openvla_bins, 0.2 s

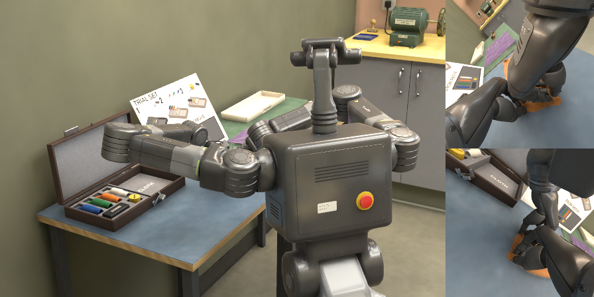R 34 120 1959, 2 92 38, -73 -25 64, 0, tips 14 36 126, 21 51 126, 4 51 126, -13 48 122, -28 51 109. L -18 104 2003, 2 93 38, -52 33 -78, 2, tips 16 -38 125, 24 -57 125, 7 -54 125, -10 -40 66, -21 -39 59. Base. Camera 862, -2 -93 -37

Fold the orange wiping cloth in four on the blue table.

127 127 128 128 128 128 0 129 133 125 128 126 127 128 128 127 128 128 128 128 128 128 128 128 128 128 128 128 0 128 124 126 127 132 127 127 129 127 128 128 128 128 128 128 128 128 128
